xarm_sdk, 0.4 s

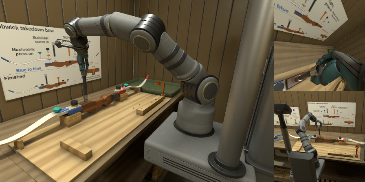R 584 71 250, 1 1 -100, 53 -84 0, 32, tips 11 16 104, 19 60 106, 5 61 106. Base. Camera -30 578 388, 50 -82 -29, -85 -53 3
arm.set_servo_cartesian([584.4, 70.9, 249.7, -179.8, -0.8, 32.3])
arm.set_gripper_position(338)
arm.move_thumb(11.3, 15.9, 104.5)
arm.move_index(19.1, 60.4, 105.9)
arm.move_middle(4.7, 60.6, 105.9)
base.move(0.0, 0.0, 0.0)

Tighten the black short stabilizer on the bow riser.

arm.set_servo_cartesian([582.7, 70.8, 247.9, -179.6, -0.5, 90.9])
arm.set_gripper_position(352)
arm.move_thumb(12.3, 16.2, 104.5)
arm.move_index(20.2, 62.1, 105.4)
arm.move_middle(5.7, 62.3, 105.7)
base.move(0.1, 0.0, 0.0)
